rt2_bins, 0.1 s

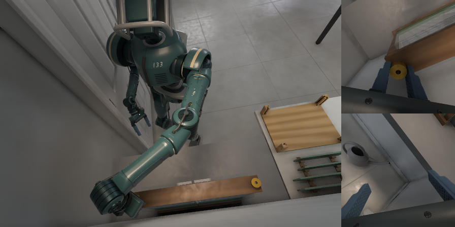R 293 -73 46, 42 60 -68, 83 5 56, 110. L 624 238 435, 0 0 -100, 8 100 0, 29. Base. Camera 539 448 1076, -36 -35 -87, -47 87 -16

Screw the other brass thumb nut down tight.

0 128 128 128 128 128 128 0 128 128 128 128 128 132 199 128 128 128
